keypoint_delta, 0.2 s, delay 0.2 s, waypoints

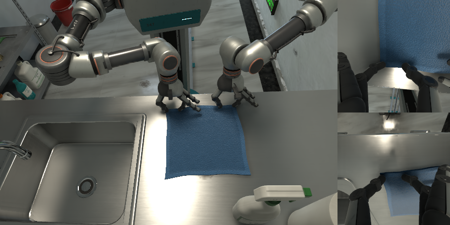R -54 697 486, 1 98 -18, 100 0 2, 36, tips 0 -28 145, 23 99 132, 0 26 146, -23 99 132. L 160 697 492, 0 98 -18, -100 0 -2, 36, tips 0 28 145, 23 -101 130, 0 -26 146, -23 -101 130. Base. Camera 716, -8 83 56, 99 10 0

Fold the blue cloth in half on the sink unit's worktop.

R500503499517501501483501500t500504500i500504496m500496500r500504496 L501502498536502504464501503t500476492i500507505m500533486r500507506 B500500500
